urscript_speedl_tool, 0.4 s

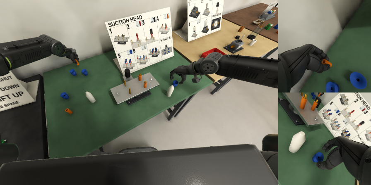R 215 463 386, 0 100 0, -73 0 69, 41, tips 13 12 104, 20 66 106, 5 67 105, -8 34 55, -18 33 50. L -407 451 534, 0 100 0, 18 0 -98, 9, tips 13 -28 104, 20 -49 106, 6 -51 105, -8 -34 51, -18 -34 46. Base. Camera 513, 0 84 54, 100 0 0

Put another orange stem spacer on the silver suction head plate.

speedl(in_tool([0.000, 0.000, 0.000, 0.00, 0.00, 0.00]), a=5) # right
rq_move(124) # right
set_thumb([0.000, 0.000, 0.000]) # right
set_index([0.000, 0.000, 0.000]) # right
set_middle([0.000, 0.000, 0.000]) # right
set_ring([0.000, 0.000, 0.000]) # right
set_little([0.000, 0.000, 0.000]) # right
speedl(in_tool([0.166, 0.132, -0.072, -0.01, 0.01, 0.67]), a=5) # left
rq_move(255) # left
set_thumb([0.003, -0.003, -0.002]) # left
set_index([0.000, 0.000, 0.000]) # left
set_middle([0.000, 0.000, 0.000]) # left
set_ring([0.000, -0.004, -0.004]) # left
set_little([0.000, 0.000, 0.000]) # left
set_base([0.000, 0.000, 0.000])
